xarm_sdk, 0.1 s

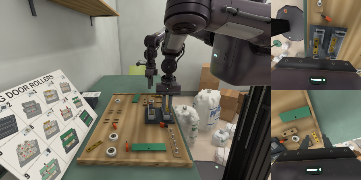R 425 -269 903, 0 0 -100, -26 -97 0, 45. L 354 -1 886, 0 0 -100, 100 0 0, 15. Base. Camera 459 624 1221, 7 -93 -36, -100 -7 -4
right.set_servo_cartesian([425.4, -269.3, 902.6, -180.0, 0.2, -14.9])
right.set_gripper_position(350)
left.set_servo_cartesian([354.1, -1.0, 886.2, 179.9, 0.0, 90.2])
left.set_gripper_position(120)
base.move(0.0, 0.0, 0.0)

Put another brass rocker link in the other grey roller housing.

right.set_servo_cartesian([425.3, -269.3, 902.6, -180.0, 0.2, -14.9])
left.set_servo_cartesian([353.9, -0.2, 884.1, 179.9, 0.0, 90.2])
left.set_gripper_position(1)
